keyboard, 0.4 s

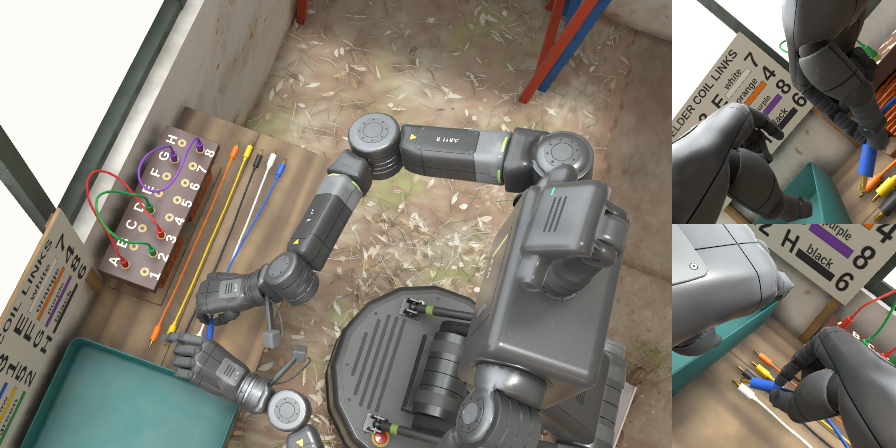R -82 1399 313, -18 97 -15, -98 -17 10, 0, tips 15 37 124, 16 55 126, 7 45 63, -10 42 56, -22 41 51. L -127 1363 243, -71 67 20, 53 71 -47, 52, tips 15 0 125, 15 -90 126, 7 -44 75, -10 -40 66, -21 -39 60. Base. Camera 1509, 10 94 34, 99 -10 0

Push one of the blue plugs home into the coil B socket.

R> a2 r41 w5 i11 q11 j5 middle 0 0 2 ring 0 0 2 L> a2 r16 s33 x26 thumb 0 -13 0 index 0 18 0
